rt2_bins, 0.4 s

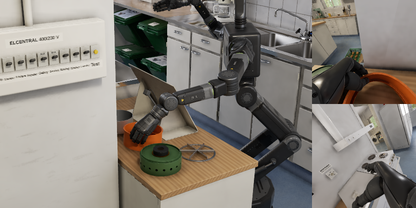R 450 -345 1263, 60 73 -33, 78 -62 5, 96, tips 15 -12 123, 21 106 124, 4 106 125, -13 107 122, -28 104 102. L 554 689 875, 43 -26 -87, -52 -86 0, 0, tips 17 -40 124, 24 -52 125, 3 -51 124, -12 -48 121, -28 -49 109. Base. Camera 416 2568 1782, 2 -93 -37, -100 -3 1

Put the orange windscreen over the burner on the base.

0 128 128 128 128 128 128 0 128 128 128 128 128 128 128 128 128 128 128 128 128 128 128 118 135 160 128 128 180 255 128 128 128 128 128 128 128 128 128 128 128 128 128 128 128 128 128 128
